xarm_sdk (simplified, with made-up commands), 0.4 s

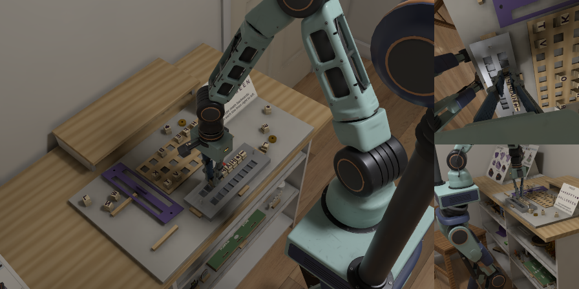R 403 60 67, 0 0 -100, 100 -1 0, 15. Base. Camera -126 626 1095, 44 -49 -76, -76 -65 -2
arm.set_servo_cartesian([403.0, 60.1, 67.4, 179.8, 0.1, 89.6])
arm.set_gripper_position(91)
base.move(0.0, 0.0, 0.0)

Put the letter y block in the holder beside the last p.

arm.set_servo_cartesian([403.1, 60.0, 61.8, 179.8, 0.1, 89.7])
arm.set_gripper_position(49)
base.move(-0.1, -0.1, 0.0)
